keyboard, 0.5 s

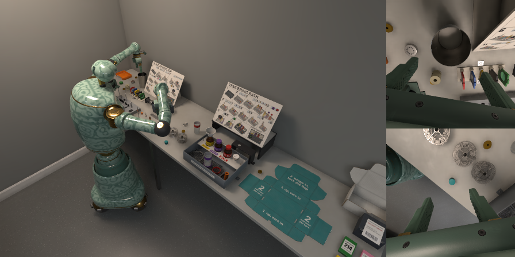R -199 976 1266, 0 100 0, 98 0 20, 63. L -510 1010 2033, 0 100 -1, 48 -1 -88, 108. Base. Camera 2008, 0 65 76, 100 0 0

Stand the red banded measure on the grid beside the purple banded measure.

B 1 12 -0.7
